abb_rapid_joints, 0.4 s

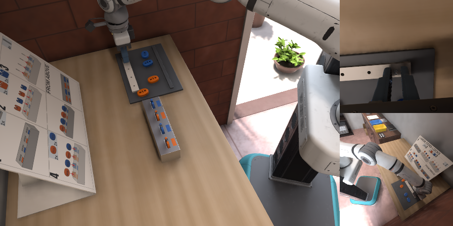R joints 107 70 48 0 62 -50, -156 -702 32, 1 0 -100, -84 -54 0, 14. Torso joints 501. Base. Camera 542 -318 664, -60 -20 -78, -26 97 -5
MoveAbsJ [107.2,69.9,47.7,0.4,62.2,-50.2], vmax, fine, tool0;
g_MoveTo 13.6;
Set_torso [500.9];
Set_base [0.0,0.0,0.0];

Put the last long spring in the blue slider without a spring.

MoveAbsJ [107.1,69.7,48.0,0.0,61.9,-49.9], vmax, fine, tool0;
g_MoveTo 0.0;
Set_base [0.3,0.0,0.0];
